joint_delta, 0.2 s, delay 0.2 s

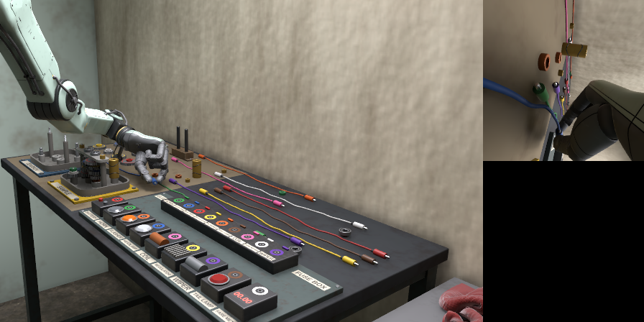R joints -13 31 45 -61 -111 49, 534 -87 35, -71 -48 -50, 51 -85 9, 0, tips 18 42 148, 22 70 150, 8 53 79, -13 50 71. Torso joints 753. Base. Camera -654 -830 476, 89 36 -27, 38 -93 2

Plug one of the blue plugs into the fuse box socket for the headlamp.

R500498508497495493499t500504499i501495499m500501501r500501501 B500500500
